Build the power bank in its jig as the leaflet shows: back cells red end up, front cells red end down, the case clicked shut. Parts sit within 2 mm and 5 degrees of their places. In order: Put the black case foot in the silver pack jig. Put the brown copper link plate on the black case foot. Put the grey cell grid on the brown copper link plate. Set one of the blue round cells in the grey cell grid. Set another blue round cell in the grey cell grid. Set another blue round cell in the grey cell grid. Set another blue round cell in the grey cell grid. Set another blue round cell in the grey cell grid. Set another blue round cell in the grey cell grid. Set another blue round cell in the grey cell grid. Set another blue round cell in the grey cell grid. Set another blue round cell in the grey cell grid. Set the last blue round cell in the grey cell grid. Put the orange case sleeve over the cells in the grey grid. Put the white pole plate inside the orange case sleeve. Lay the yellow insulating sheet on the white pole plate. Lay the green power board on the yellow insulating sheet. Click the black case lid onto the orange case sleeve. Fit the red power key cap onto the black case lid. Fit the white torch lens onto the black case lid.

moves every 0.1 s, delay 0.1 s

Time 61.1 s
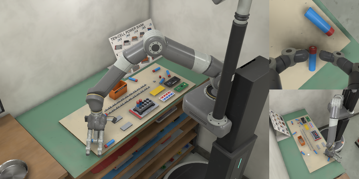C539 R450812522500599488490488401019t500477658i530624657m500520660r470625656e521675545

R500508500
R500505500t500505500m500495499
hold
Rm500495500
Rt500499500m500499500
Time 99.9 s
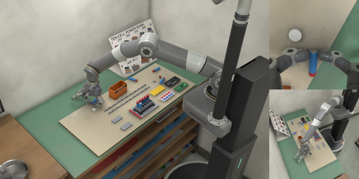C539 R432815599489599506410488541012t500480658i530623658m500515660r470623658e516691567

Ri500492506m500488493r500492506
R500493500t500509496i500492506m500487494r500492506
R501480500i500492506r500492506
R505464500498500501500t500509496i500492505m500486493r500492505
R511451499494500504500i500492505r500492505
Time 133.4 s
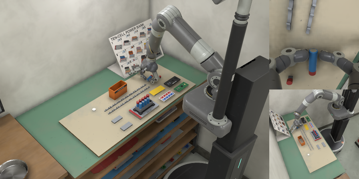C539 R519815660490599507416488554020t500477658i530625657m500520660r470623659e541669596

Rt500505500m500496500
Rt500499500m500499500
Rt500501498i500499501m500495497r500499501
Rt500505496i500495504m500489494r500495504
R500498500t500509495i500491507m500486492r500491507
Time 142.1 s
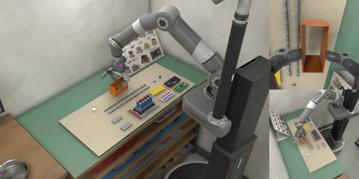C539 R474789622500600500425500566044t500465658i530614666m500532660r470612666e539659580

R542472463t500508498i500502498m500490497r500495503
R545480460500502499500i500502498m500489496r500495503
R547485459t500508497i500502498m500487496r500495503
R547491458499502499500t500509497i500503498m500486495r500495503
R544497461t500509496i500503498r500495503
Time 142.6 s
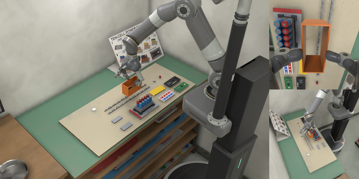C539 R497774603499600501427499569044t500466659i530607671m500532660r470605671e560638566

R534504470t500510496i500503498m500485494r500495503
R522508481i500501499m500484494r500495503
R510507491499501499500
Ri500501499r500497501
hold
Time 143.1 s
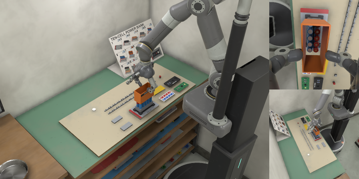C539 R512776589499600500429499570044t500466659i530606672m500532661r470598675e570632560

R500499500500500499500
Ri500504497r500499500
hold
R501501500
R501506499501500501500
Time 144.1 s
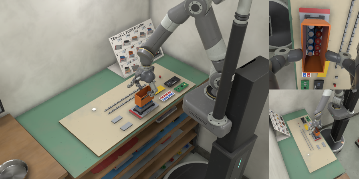C539 R513782588498600504429495570044t500466659i530602674m500532661r470595676e567633559

R501509498
R500506499
R500504500
R500502501
R500500502
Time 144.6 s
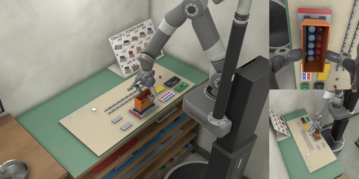C539 R513787587497600507429493570044t500466659i530602674m500532661r470595676e563635559

R500500503
R500501503499500500500
R500501503497500499500
R499501503496500499500
R499502503497500499500
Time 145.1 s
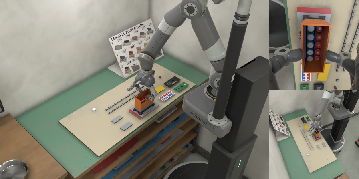C539 R513788589497600505429495570044t500466659i530602674m500532661r470595676e563636561

R500503501
R500504499499500500500
R500506499
R500508500
R500508500
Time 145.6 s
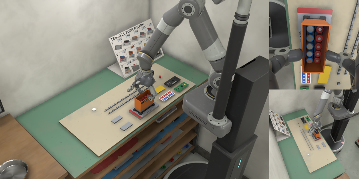C539 R513790589498600502429498570044t500466659i530602674m500532661r470595676e561637564

R500507500
hold
hold
hold
hold
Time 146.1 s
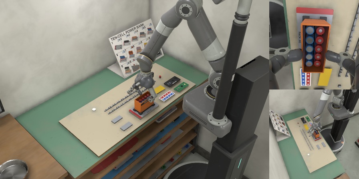C539 R513793589498600502428498570044t500466659i530602674m500532661r470595676e559638565

R501501500t500505498i500503498m500492497
Rt500500499i500501500m500499500
Rt500498500m500501500
Rt500497500i500501499m500503500
Rt500496501m500504503
R500500500t500496501m500504502r500502499
R500496500500502500500i500505497r500505498
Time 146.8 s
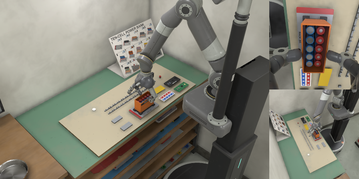C539 R513793589498600502429498570050t500463659i530602674m500536662r470595676e559638565

R500489500500504500500t500499501i500509495m500500499r500511495
R502484501500512500500t500502500i500522484m500498500r500528482
R505485503499524500500t500505498i500516488m500493498r500522486
R508488506499534500500t500502499i500512490m500497499r500516488
R511492509499539500500t500504499i500502498m500494498r500501499
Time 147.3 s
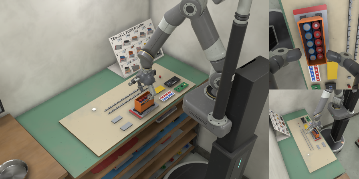C539 R514786590498600501450498587046t500464659i530621661m500533661r470621661e563636562

R514494511499541500500t500501499i500503497m500500499r500503497
R516497512499541500500
R517500513500541500500
R518502514500541500500
R519503514500541500500
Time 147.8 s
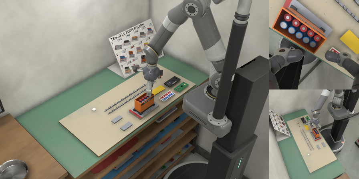C539 R523785596499600501527499596044t500465657i530624657m500532660r470624657e565634559

R519504515499541500500
R519506515499541500500
R520508515500541500500
R520509515500541500500
R520510515500541500500
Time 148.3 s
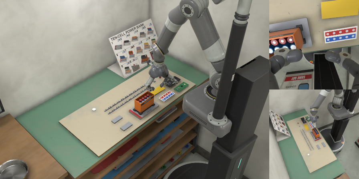C539 R533788605499600500588501548044t500465657i530624657m500532660r470625657e563635559

R520512516500541499500
R520513515500541499500
R519515515500541500500
R519518514500541500500
R517519513500538500500
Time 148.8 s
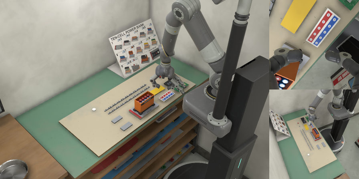C539 R544795613500600500595500470044t500465657i530624657m500532660r470625657e555640564

R513519510500533500500
R510519507500524499500
R507521505501513499500
R504517503501505500500
hold
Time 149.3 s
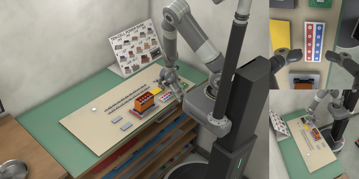C539 R550807618500600500571500430044t500465657i530624657m500532660r470625657e546649572

R501500500
hold
hold
R500507500
R500513500
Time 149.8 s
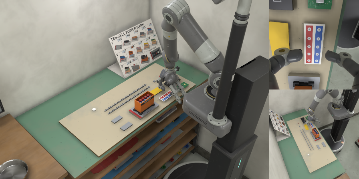C539 R550808618500600500571500430044t500465657i530624657m500532660r470625657e546650574

R499514500
R500513500
R500509499
R500506500
hold
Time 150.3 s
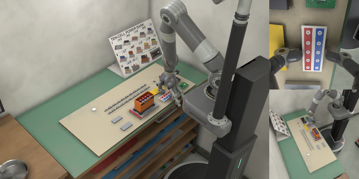C539 R550814618500600500571500430044t500465657i530624657m500532660r470625657e544654579

hold
hold
Rt500507501m500491500
Rm500489500
Rt500506500m500495500
Rt500501499m500498498r500499501
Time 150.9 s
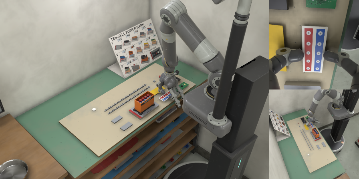C539 R550815618500600500571500430038t500468658i530624657m500529661r470625657e544654580

Rt500503498i500495505m500495497r500494505
Ri500493506r500493506
Ri500493506r500492506
R500500500i500492506r500492506
R500499500i500497502r500492506
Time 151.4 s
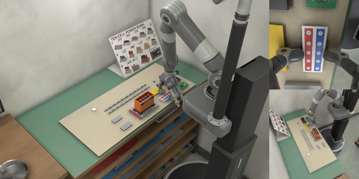C539 R550815618500600500571500430037t500468658i530616664m500528660r470618662e544654580

Ri500499500r500492505
R500493500r500492505
R500484500i500503498r500492505
R497473497499499500500
R492462493
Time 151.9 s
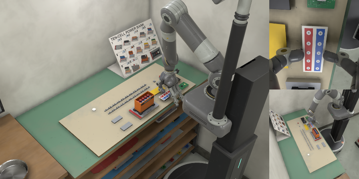C539 R550811618500600500571500430036t500468658i530607671m500528660r470606670e545652577

R485457488
R477459482499500499500
R470465477498500499500
R465472474498500499500
R462479471498500499500
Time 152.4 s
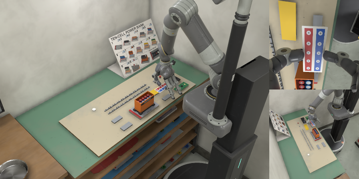C539 R540790610500600498572499430036t500468658i530611669m500528660r470603673e552641554

R460485469498500499500
R459493469498500499500
R460501470498500500500
R468508475498500500500
R480513484
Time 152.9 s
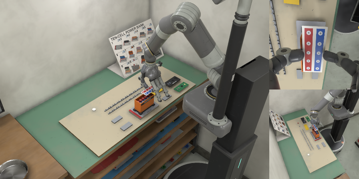C539 R519783593501600495571496430036t500468658i530611669m500528660r470603673e551641539

R491512493
R497506498
hold
hold
hold
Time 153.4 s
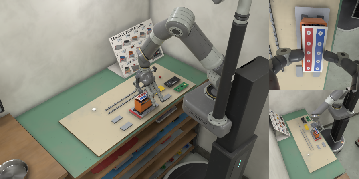C539 R513788589502600494571495430036t500468658i530611669m500528660r470603673e547645537

R499503500497500502500
R499505499496500503500
R499506500497500502500
R500505500
R500503500499500501500
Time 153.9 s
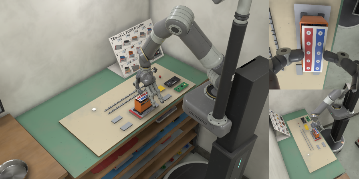C539 R513790588499599490572494430036t500468658i530611669m500528660r470603673e546645541

R500501500
R500500501t500503498m500496499r500499500
R499501502500500501500
R500501501501501503500
R502501501502501506500
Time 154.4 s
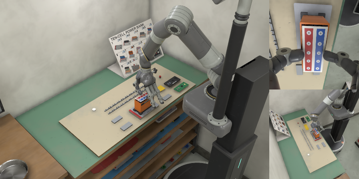C539 R512791589497599489572494431036t500469658i530611669m500528660r470602673e546645542

R504500502498500508500
R504500503494500509500t500502499m500497499
R502500503494500507500t500501500i500501500m500499500
R501499501t500499500m500501500
Rt500497500m500502500
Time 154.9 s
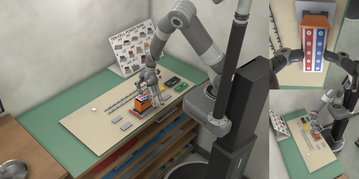C539 R513791590485598484571500430037t500469658i530611669m500528660r470602673e550642551

Rt500496500i500499501m500503500
Rt500497500i500500501m500503500
Rt500499500i500506495r500511494
Ri500508494r500517489
Ri500506495r500517488
